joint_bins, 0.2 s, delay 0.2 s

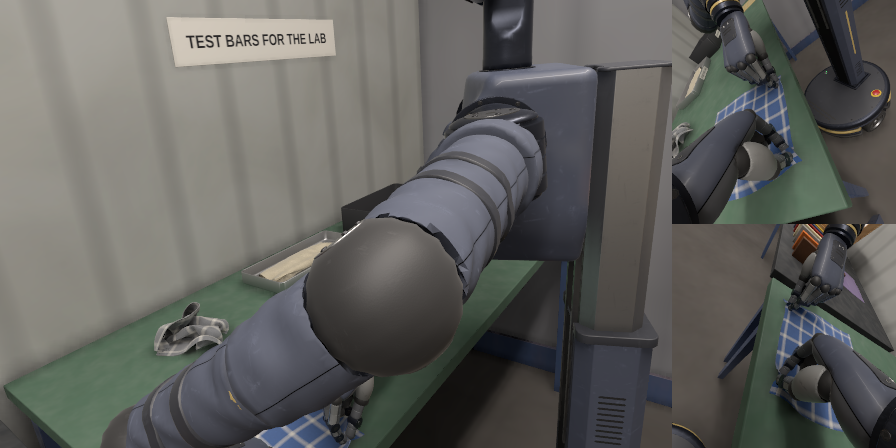R joints 39 -11 -93 96 12 -78 52, 268 251 14, 0 1 -100, 62 78 1, 0, tips 16 51 122, 15 65 125, 7 44 69, -10 40 61, -21 39 55. L joints 85 80 -121 91 131 -63 -116, 348 416 15, 0 0 -100, 25 97 0, 0, tips 16 -48 122, 16 -63 125, 7 -45 63, -10 -42 56, -22 -42 51. Torso joints 730. Base. Camera 83 809 530, 29 -90 -31, -96 -28 -9

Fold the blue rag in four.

128 127 129 126 129 129 127 0 128 128 128 128 128 128 128 128 127 128 129 127 128 129 127 128 129 128 130 127 129 130 2 128 128 128 128 128 128 128 128 128 128 128 128 128 128 128 128 128 128 128
